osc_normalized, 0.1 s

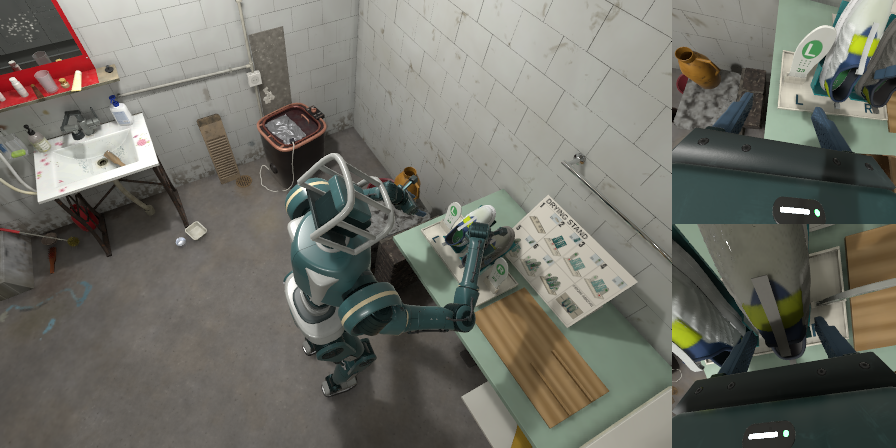R 601 -107 981, 35 0 -94, 2 -100 1, 81. L 475 158 1035, 70 -5 -71, -7 -100 0, 82. Base. Camera -220 -557 2292, 24 51 -83, 90 -43 0

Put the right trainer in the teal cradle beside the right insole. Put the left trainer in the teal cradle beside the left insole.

[-0.066, -0.023, 0.107, 0.000, 0.000, 0.000, -0.48, 0.000, 0.000, 0.000, 0.000, 0.000, 0.000, -0.50, 0.000, 0.000, 0.000]
